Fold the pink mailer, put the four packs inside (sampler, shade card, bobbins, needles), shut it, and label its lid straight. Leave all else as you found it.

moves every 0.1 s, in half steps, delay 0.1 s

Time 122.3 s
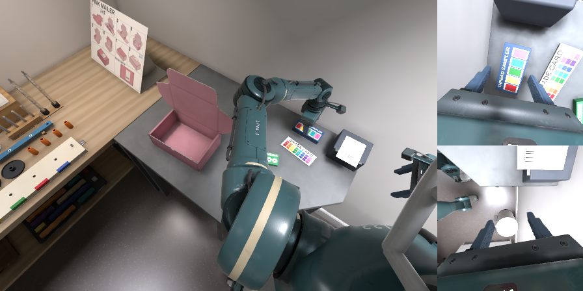C560 R640658306498599516540486590070e684581238 L596680375523597501439516423080e522598342

L501542496
L501538498
L499524498
hold
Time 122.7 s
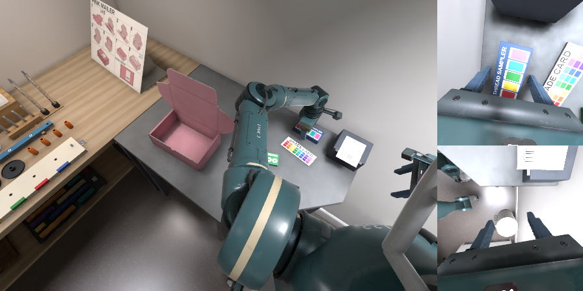C560 R640658306498599516540486590070e684581238 L596688375523597501438515423080e523603341

hold
L500500500500502500478
hold
L502500499500500500500
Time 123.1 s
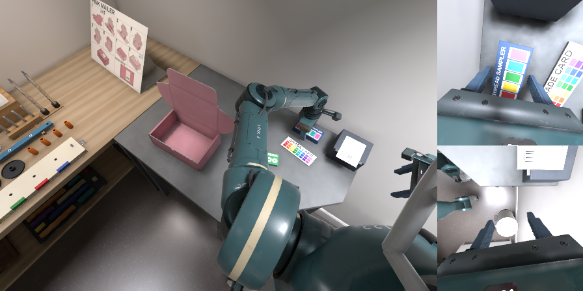C560 R640658306498599516540486590070e684581238 L596688375523597501438516423069e523603341

hold
hold
hold
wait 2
R466504528501506504503 L500476500
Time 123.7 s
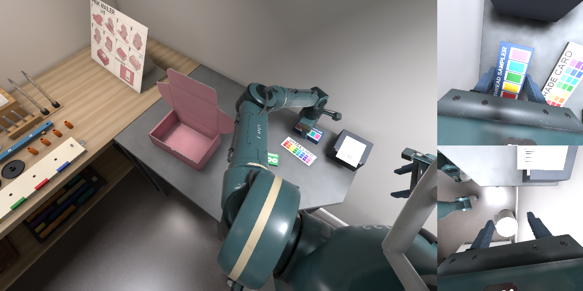C560 R640658306498599516540486590070e684581238 L596688375523597501438516423061e524603341

R432508554501512510505 L498448501e487462506
R413510568501514512500 L496420501
R415508567501514512500 L491410496
R417508567503514512500e448514575 L479418483
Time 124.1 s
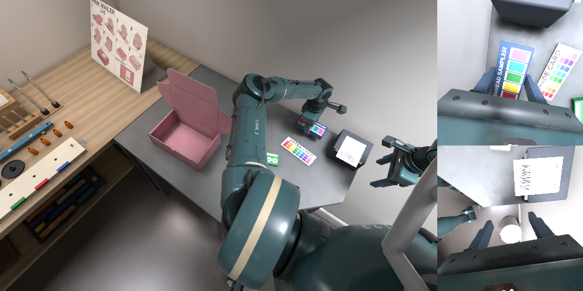C560 R624660318492598517550489586075e676584254 L595673374523597501438516423061e519594342

R417508567503514512505e448514566 L457440472
R417508567502512514500e445522563 L435468460498498501500
R417508567502512514500e440520560 L422486451497498503500
R417510567503514512500 L416494444497498503500
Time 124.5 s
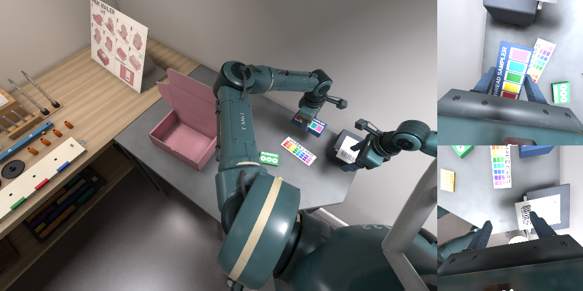C560 R606662332484597519559494581080e664588268 L583664366523597501439515422061e504586342

R417508567503514512504 L411498442497498503500e410482481
R419510566503514512500 L409500440496498501500e406488474
R422514563503514512500 L409500440496498501500e408494469
R436526553503512510500 L409500440497498503500
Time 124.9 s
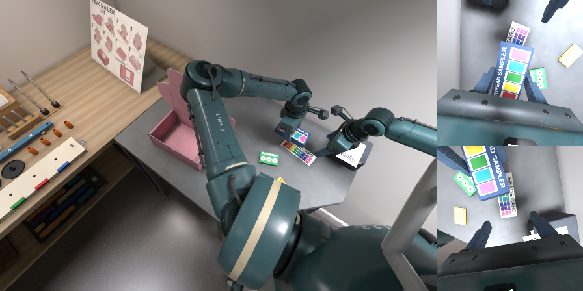C560 R591664345479595522566497575084e653592276 L566664355522598500440513421061e489584339

R453538540502508508500 L409500442497498503500
R475556523 L409500442497498503500
R489566511502502501503 L407500441497498503500
R497572503 L409500440497498503500
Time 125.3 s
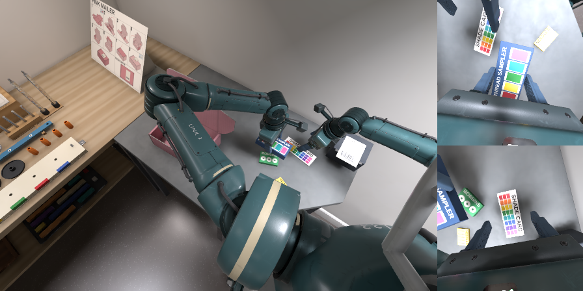C560 R582673352476594524570500572084e641600281 L547664343520598498441511420061e469585329

R500568500 L409500440497498503500
R502544499 L409500442497498503500
R500520500500500500500 L408498445497498503500
L409498457497498503500
